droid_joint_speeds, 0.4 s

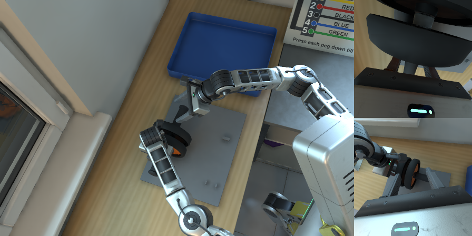R joints 83 30 -63 85 -107 71 12, 603 -67 252, 52 44 -73, 64 -77 -1, 66. L joints 84 0 -75 31 -105 92 -48, 605 75 88, 0 -1 -100, -98 -21 1, 53. Torso joints 325. Base. Camera 242 287 1246, 32 -30 -90, -81 -58 -9

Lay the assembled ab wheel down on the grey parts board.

[0.00, 0.00, 0.00, 0.00, 0.00, 0.00, 0.00, 0.40, 0.01, 0.02, 0.00, 0.04, 0.00, 0.02, 0.01, 0.40, 0.000, 0.000, 0.000, 0.000]
